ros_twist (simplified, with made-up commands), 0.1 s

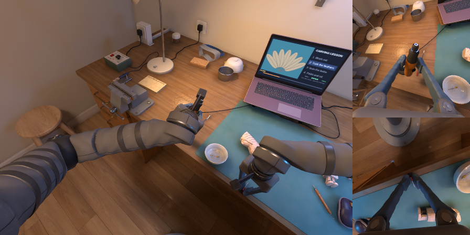R 331 -221 16, 0 0 -100, 75 66 0, 8. L 564 -25 154, 79 -16 -59, -45 -81 -37, 31. Camera 97 6 663, 64 5 -76, 8 -100 0

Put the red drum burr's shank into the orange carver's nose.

right_twist: {linear: {x: 0.000, y: 0.000, z: 0.000}, angular: {x: -0.01, y: 0.00, z: -0.39}}
right_gripper: {position: 0.009}
left_twist: {linear: {x: 0.000, y: 0.000, z: 0.000}, angular: {x: 0.00, y: 0.00, z: 0.00}}
left_gripper: {position: 0.000}
